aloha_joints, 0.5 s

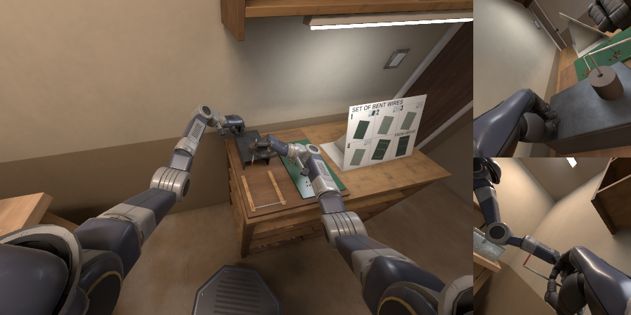R joints 14 45 -28 41 122 -91 -95, 541 -10 160, -8 91 -41, 1 41 91, 0, tips 18 39 106, 19 52 108, 6 44 63, -10 41 57, -22 41 52. L joints 2 61 -11 34 55 -62 -62, 717 54 99, 18 -24 -95, -55 78 -30, 0, tips 15 -49 121, 22 -54 127, 4 -50 124, -12 -51 122, -27 -53 109. Torso joints 604. Base. Camera 108 8 623, 65 7 -75, 10 -99 0
[0.037, 1.061, -0.184, 0.590, 0.956, -1.075, -1.081, 0.00, 0.015, -0.049, 0.121, 0.022, -0.054, 0.127, 0.004, -0.050, 0.124, -0.012, -0.051, 0.122, -0.027, -0.053, 0.109, 0.253, 0.791, -0.492, 0.710, 2.134, -1.596, -1.654, 0.00, 0.018, 0.039, 0.106, 0.019, 0.052, 0.108, 0.006, 0.044, 0.063, -0.010, 0.041, 0.057, -0.022, 0.041, 0.052, 0.604, 0.000, 0.000, 0.000]

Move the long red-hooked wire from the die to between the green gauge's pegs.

[0.030, 1.057, -0.184, 0.541, 0.955, -1.066, -1.103, 0.00, 0.016, -0.050, 0.120, 0.021, -0.044, 0.123, 0.004, -0.048, 0.124, -0.012, -0.051, 0.122, -0.027, -0.053, 0.109, 0.486, 0.819, -0.609, 1.020, 1.906, -1.426, -1.207, 0.00, 0.018, 0.044, 0.103, 0.020, 0.047, 0.105, 0.006, 0.045, 0.063, -0.010, 0.043, 0.056, -0.022, 0.042, 0.051, 0.604, 0.000, 0.000, 0.000]
